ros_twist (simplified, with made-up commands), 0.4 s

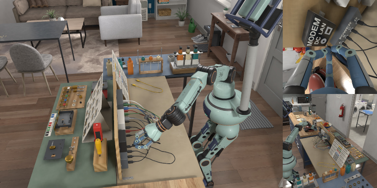R 644 501 1070, 76 0 -64, -64 5 -76, 5, tips 0 -6 145, 12 5 146, -12 5 147. Base. Camera 701 1352 1965, -8 -82 -57, -99 11 -2

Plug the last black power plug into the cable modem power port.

twist: {linear: {x: 0.008, y: 0.002, z: -0.004}, angular: {x: 0.00, y: 0.01, z: 0.02}}
gripper: {position: 0.000}
thumb: {thumb_x: 0.000, thumb_y: 0.000, thumb_z: 0.000}
index: {index_x: 0.000, index_y: 0.000, index_z: 0.000}
middle: {middle_x: 0.000, middle_y: 0.000, middle_z: 0.000}
cmd_vel: {linear: {x: 0.000, y: 0.000}, angular: {z: 0.000}}
